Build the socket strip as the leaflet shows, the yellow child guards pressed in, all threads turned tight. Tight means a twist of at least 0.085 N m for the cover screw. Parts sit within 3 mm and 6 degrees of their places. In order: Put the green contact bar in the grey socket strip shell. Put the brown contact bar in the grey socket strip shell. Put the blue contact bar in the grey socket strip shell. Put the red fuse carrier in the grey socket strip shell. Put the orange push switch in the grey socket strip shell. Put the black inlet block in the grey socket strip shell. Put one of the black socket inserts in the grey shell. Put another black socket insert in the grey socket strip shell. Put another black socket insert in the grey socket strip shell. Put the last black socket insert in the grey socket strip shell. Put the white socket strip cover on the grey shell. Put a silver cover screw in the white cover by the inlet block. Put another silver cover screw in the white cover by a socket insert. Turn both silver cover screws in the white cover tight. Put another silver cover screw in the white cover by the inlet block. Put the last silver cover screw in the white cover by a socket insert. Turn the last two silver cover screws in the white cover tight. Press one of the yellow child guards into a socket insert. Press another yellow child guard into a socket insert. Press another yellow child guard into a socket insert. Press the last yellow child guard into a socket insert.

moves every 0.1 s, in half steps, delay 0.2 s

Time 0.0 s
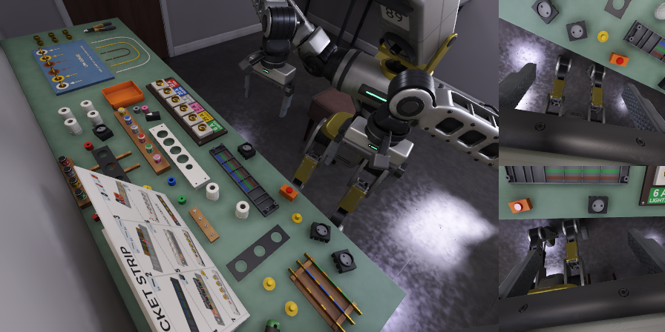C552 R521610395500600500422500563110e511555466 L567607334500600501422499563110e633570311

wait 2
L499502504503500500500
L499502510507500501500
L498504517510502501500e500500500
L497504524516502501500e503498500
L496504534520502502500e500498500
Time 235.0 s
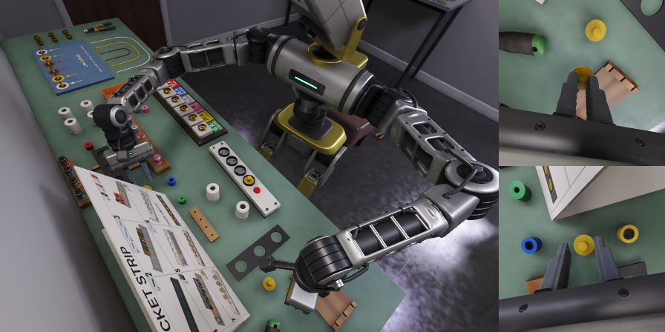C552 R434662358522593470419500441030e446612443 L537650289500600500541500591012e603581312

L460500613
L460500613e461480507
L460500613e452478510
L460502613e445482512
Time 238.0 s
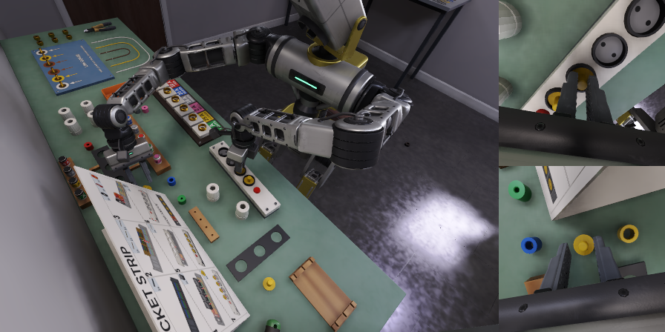C552 R434662358522593470419500441030e446612443 L507661376500600500541500591012e555577331

L500506500
L500512500
L500516500
L500522500
L500526500
L500530500
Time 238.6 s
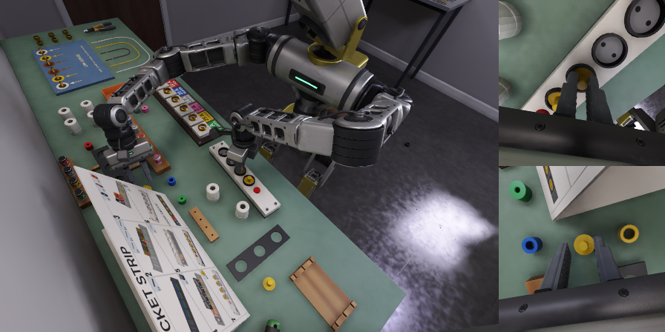C552 R435662358522593470419500441030e446612443 L507662376500600500541500591012e555577331

L501534499
L503536500
hold
hold
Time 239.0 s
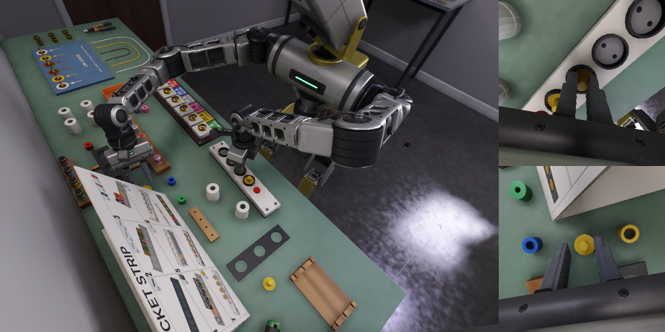C552 R435662358522593470419500441030e446612443 L507662376499600500541500591012e555578331

L500524500
L501516499
L501508499
L500502500
L500500500
hold
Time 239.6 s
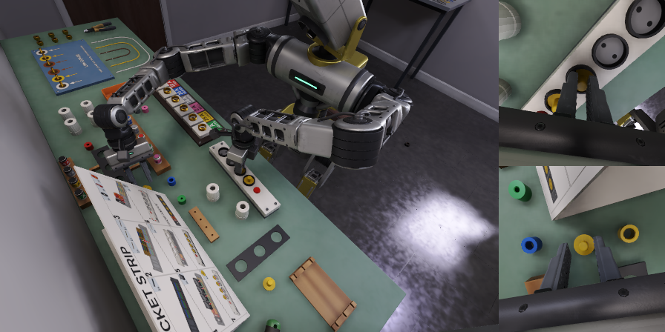C552 R434662358522593470419500441030e445613443 L507662376500600500541500591012e555578331

hold
R501514499
R503528497
R503532497
R501528499
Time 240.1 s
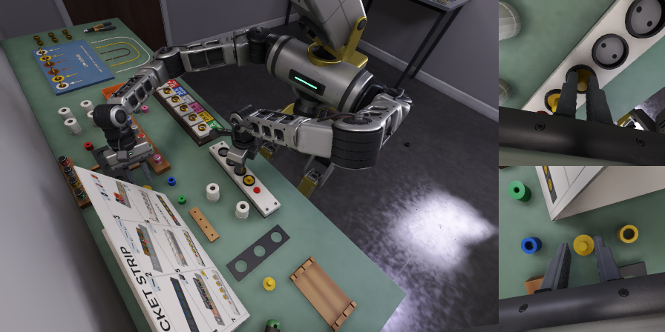C552 R435664357522593470419500441030e446614442 L507662376500600500541500591012e555578331

hold
R500506500
hold
R500500500500500500470 L501500501500500500510
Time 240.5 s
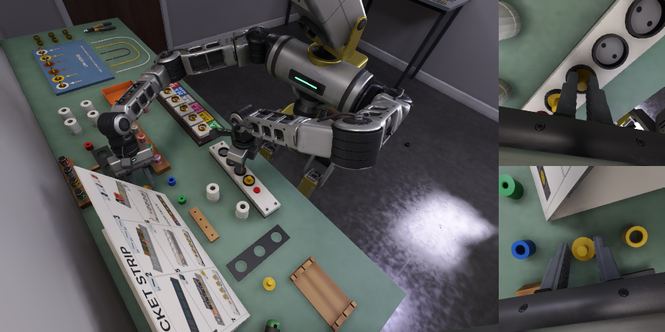C552 R435668357522593470419500441030e446615442 L507662376500600500541500591012e555578331

hold
hold
hold
hold
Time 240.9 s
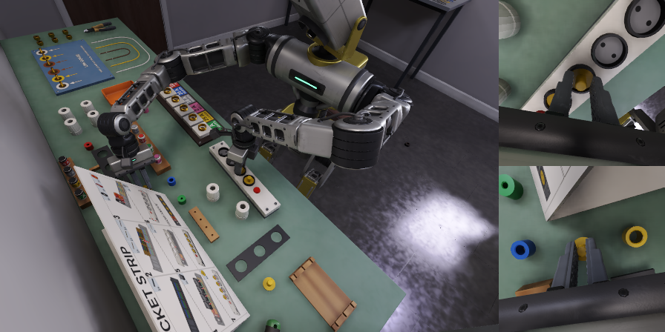C552 R435668357522593470419500441012e446615442 L507662376500600500541500591022e555578331

hold
R500480500 L501482496
R500454500 L502462489
R504426501 L509454461502500504500
R512412508500502500500e491460513 L516460430503500508508e571482456
R541424527500504500500 L522472403506500511500e592488449
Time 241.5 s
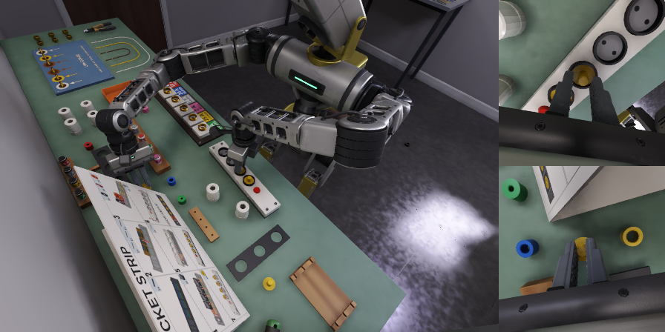C552 R435662357522593470419500441012e445612442 L507657374499600501541500591022e559575328

R574450547500508500500 L526486393508500512500
R596476559501508499500 L526494390506500514500
R608492560 L526500387505500513500
R616500551 L526500384505500513500
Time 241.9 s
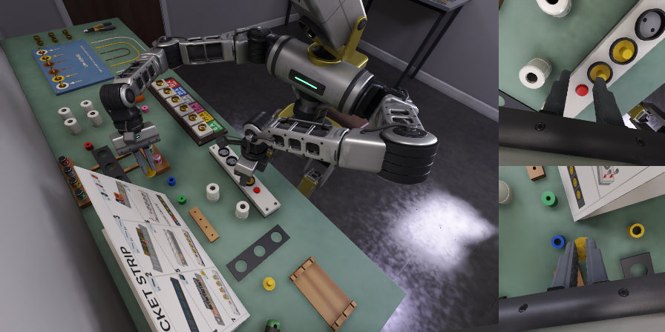C552 R446647364520593469417499445012e443607454 L512652354490599505541499591030e580576317

R620502544e501498531 L526500387505500513500e587524480
R623504541500496497500e501496517 L526498387505500513500e577522487
R622504539499494499500 L524498386505500513500e568524492
R617508538501494499500 L526500387506500514500
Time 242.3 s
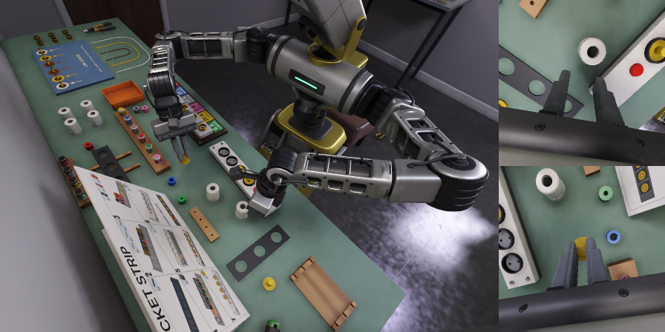C552 R470647375520593469416499445012e443607462 L518652329481598509541499591030e599581312

R607512534501494499500 L524502389506500514500
R583522528 L523508399503500511500
R557532521500496500500 L520516414502500510500
R532538510 L513528436503500508500
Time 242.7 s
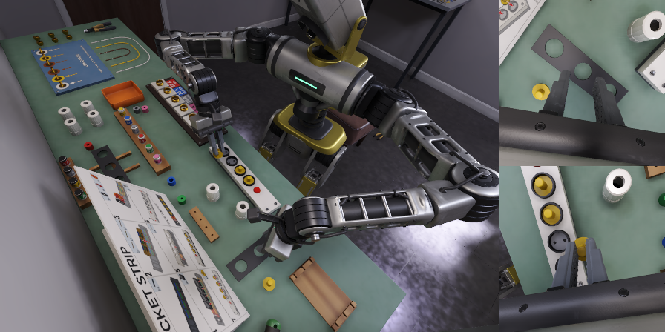C552 R494649383521593470419500442012e444609459 L523652305471595514541499591030e609588311

R513536504 L510540454502500507500
R504522501 L503542476e496512499
R501508501 L501536493e491510497
L500520500e496506499
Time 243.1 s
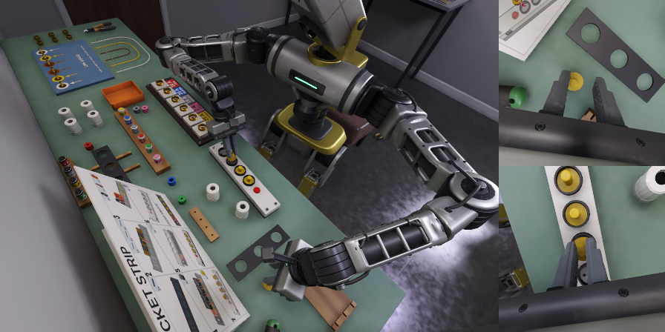C552 R500656385522593470419500441012e444612458 L526659292466593516541500591030e610593311

L500508500
hold
hold
hold
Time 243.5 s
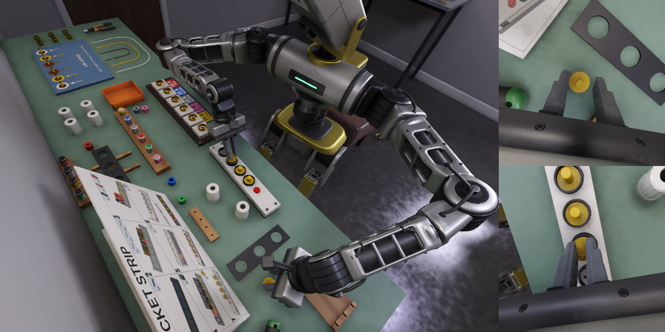C552 R500657385522593470419500441012e444613458 L526662292465593515541500591030e609594311

hold
R499504499
R499508499499500499500
R500510500
R500510500
R500512500
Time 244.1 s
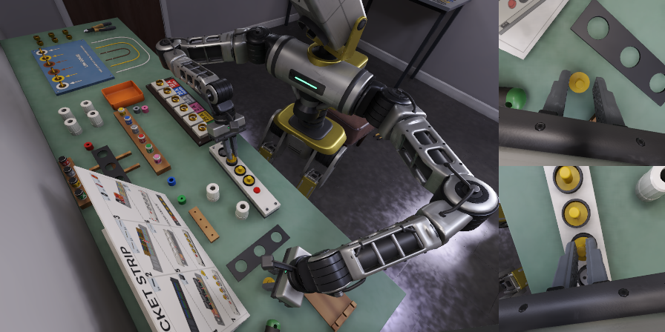C552 R500658385522593470419500441012e444613459 L526662292465593515541500591030e609594311

R500512500
R500508500
R500504500
hold
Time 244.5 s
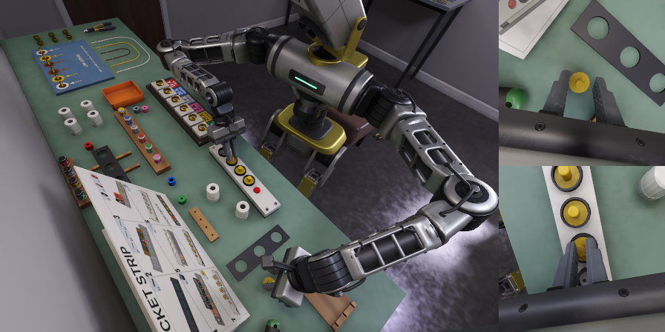C552 R500660385522593469420500441012e444614459 L526662292465593515541500591030e609594311

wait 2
R500506500
R500510500
R500514500
R500518500
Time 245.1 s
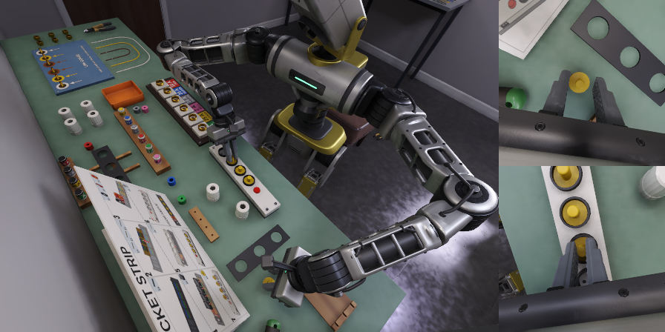C552 R500661384522593469419499441012e445614459 L526662292465593515541500591030e609594311

R500524500
R500528500
R499532501
R499534501
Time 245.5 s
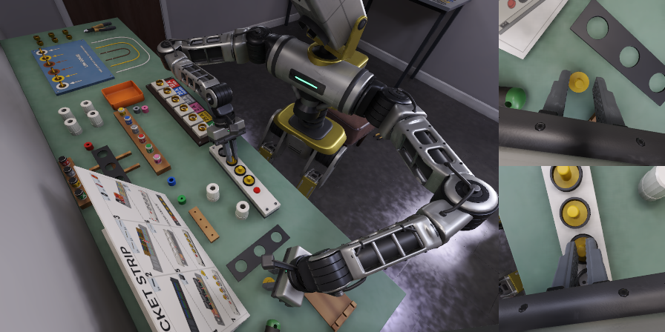C552 R500661384522592468420499441012e445615459 L526662292465593515541500591030e609594311

hold
hold
R497518500
R499510501 L499500499
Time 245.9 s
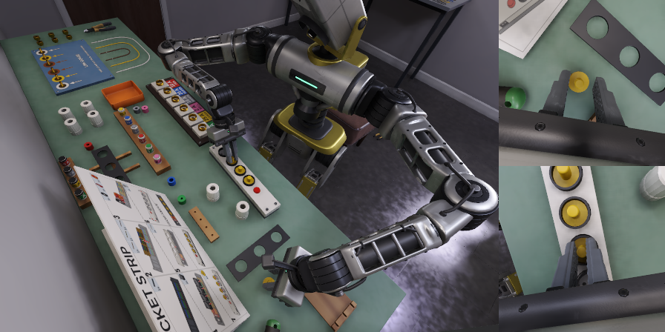C552 R501662384523592468420499441012e445615460 L526662292465593515541500591030e609594311

R499502501
R499496501
R499494501
hold
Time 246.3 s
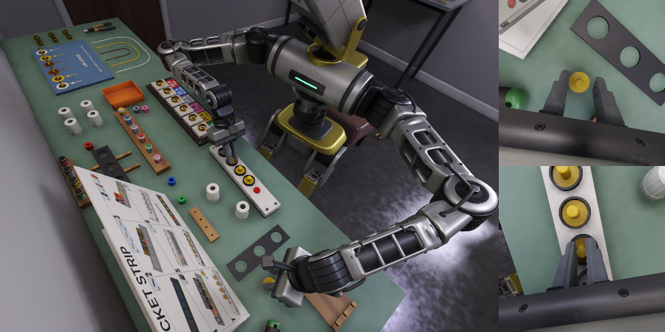C552 R501662384523592469419500441012e445615459 L526662292465593515541500591030e609594311

hold
hold
L503514500
L503526500
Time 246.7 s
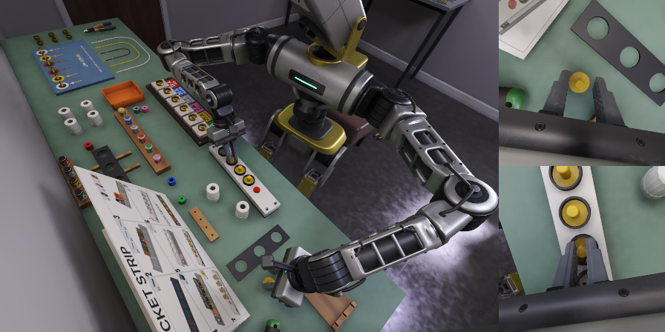C552 R500661385522593470419500441012e445615459 L526662292465593515541500591030e609594311

L503530500
L501526499
hold
L500504500
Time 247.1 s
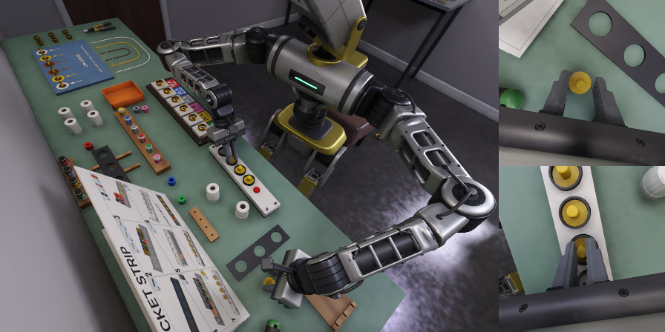C552 R500661385522593470419500441012e445615459 L526667292466593515541500591030e609597311

hold
R500498500500500500510 L500500500500500500470
L500500500
hold
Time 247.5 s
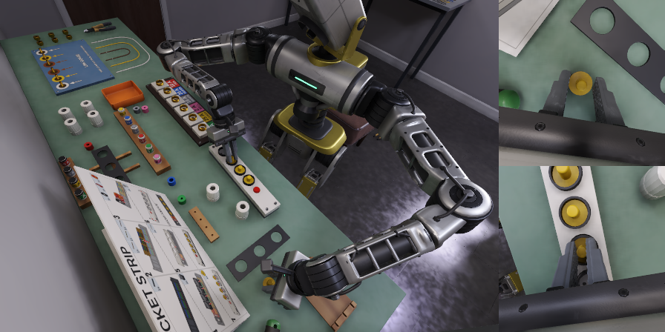C552 R500661385522593470419500441012e445615459 L526668292465593515541500591028e609597311

hold
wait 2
R496482502 L500480500
R489464503503500503500 L499456501
R461458510510500507500 L499428504
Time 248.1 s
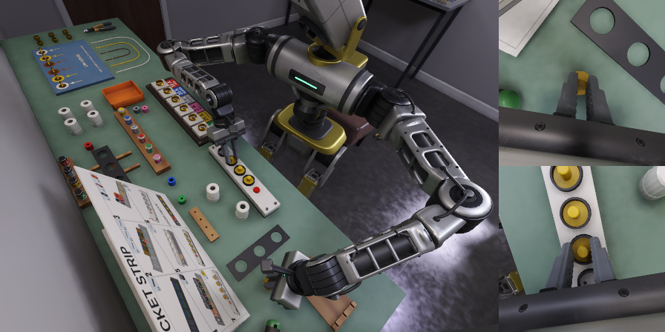C552 R500661385522593470419500441022e444614459 L526668292466593515541500591012e609596311

R428462518519500512500 L498416514e510462504
R403474525525500518500 L483428547e504462504
R392486528528500520500 L472452583e494468503
R395496528526500519500 L464476606e487478502
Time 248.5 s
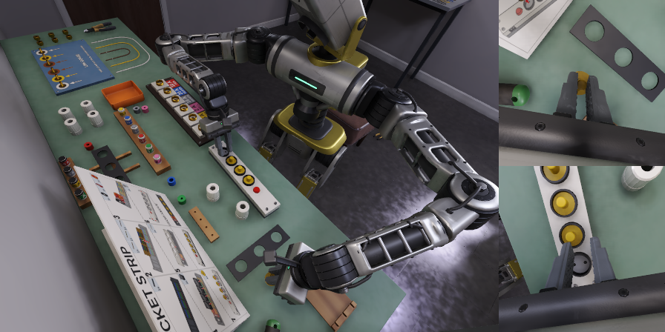C552 R489652387516596479419500441022e443607461 L526653294465593515540501591012e611589312

R406498525522500518500 L462490615e477480501
R431500518517500514500 L462498617e466480501
R457500511513500509500 L460500616e455478502
R479502505 L460500616e445478503
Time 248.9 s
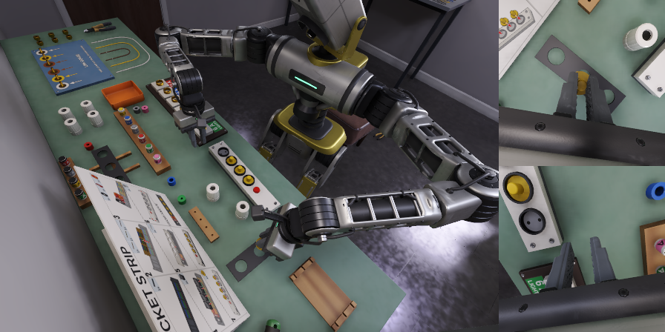C552 R468651393503600496420500441022e443604463 L518648317466593515541501591012e607584312

L462500617e437478507
L462500617e430478511
L460500616e421476517
L460500616e410478526
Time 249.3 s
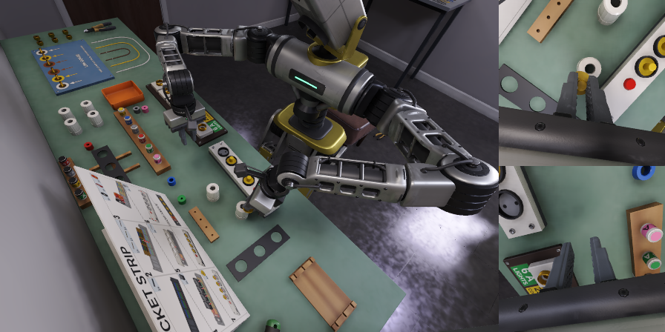C552 R464651394500600500420501441022e443604463 L510648342466593515541500591012e593579314

L462500617e409476533
L462500617e405478543
L462500615501498501500e406484552
L463506607e411490554
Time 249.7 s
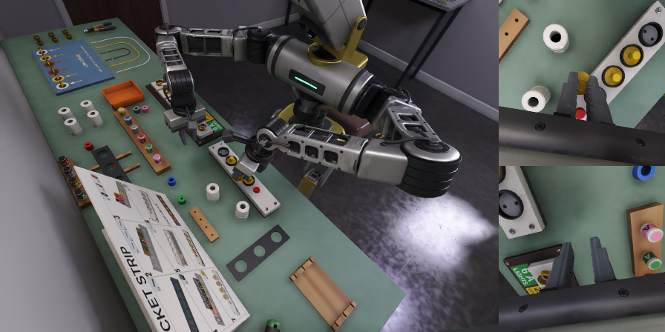C552 R464651394500600500420500441022e443604463 L501648368466593515541500591012e573574321

L468512596
L474522575
L484530553
L490534529
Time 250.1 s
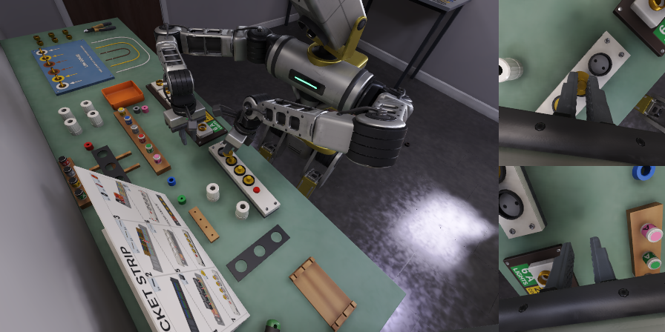C552 R464651394500600500420500441022e443604463 L494650390465593515540500592012e556574332

L496532513
L499520504
hold
hold
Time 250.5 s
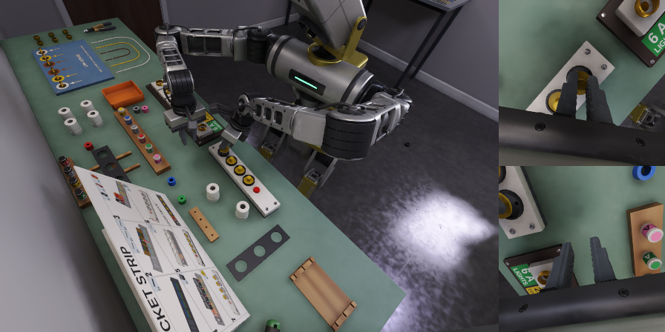C552 R464651394500600500420500441022e443604463 L492657396465592515540500592012e551577335

hold
L499502499
L494504500
L496508502
L499510501
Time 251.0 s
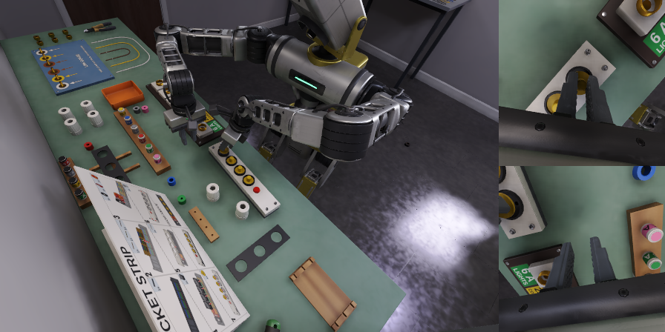C552 R464651394500600500420500441022e443604463 L491657396465592515540500592012e551577335

L500512500
L500512500
L500510500
L500506500
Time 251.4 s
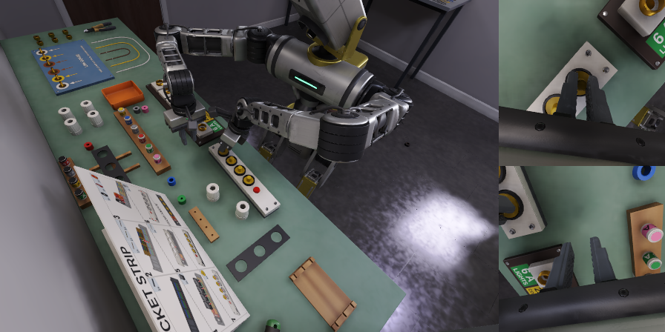C552 R464651394500600500420500441022e443604463 L491660396465592515540500592012e550579335

hold
hold
L500506500e497494506
L500512500e496500504
L500516500
